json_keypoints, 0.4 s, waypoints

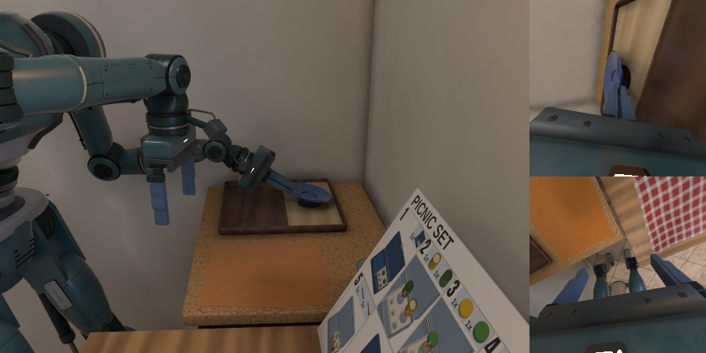R 409 -81 210, 0 0 -100, 0 -100 0, 110. L 520 384 53, 85 12 -52, -51 -8 -86, 3. Camera 719 -799 549, -20 91 -36, 98 21 -2
{"right": {"points": [408.7, -80.9, 329.8, 408.8, -15.9, 209.7, 408.7, -145.9, 209.8]}, "left": {"points": [418.1, 369.0, 115.5, 513.9, 382.8, 43.6, 525.6, 384.8, 63.4]}}

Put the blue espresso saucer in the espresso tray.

{"right": {"points": [408.7, -80.8, 329.8, 408.7, -15.9, 209.7, 408.7, -145.9, 209.8]}, "left": {"points": [426.1, 369.6, 103.9, 522.6, 383.6, 33.1, 533.0, 385.4, 50.7]}}
